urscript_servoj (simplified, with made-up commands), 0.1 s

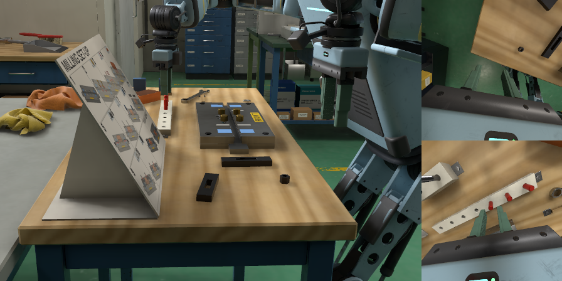R joints 125 49 -112 101 -85 76 -106, 507 -276 77, 0 0 -100, -40 -92 0, 24. L joints 129 95 -93 137 97 -99 42, 301 404 163, 0 0 -100, 0 -100 0, 44. Torso joints 429. Base. Camera 688 1178 375, -20 -93 -30, -98 21 2
right: servoj([2.1900, 0.8615, -1.9504, 1.7712, -1.4869, 1.3181, -1.8518])
right: rq_move(198)
left: servoj([2.2475, 1.6622, -1.6280, 2.3919, 1.6977, -1.7237, 0.7394])
left: rq_move(152)
set_torso([0.429])
set_base([0.000, 0.000, 0.0000])

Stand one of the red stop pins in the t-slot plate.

right: servoj([2.1816, 0.8610, -1.9532, 1.7709, -1.4958, 1.3111, -1.8498])
left: servoj([2.2434, 1.6616, -1.6325, 2.3912, 1.6936, -1.7194, 0.7386])
set_torso([0.430])
set_base([0.000, 0.000, 0.0001])
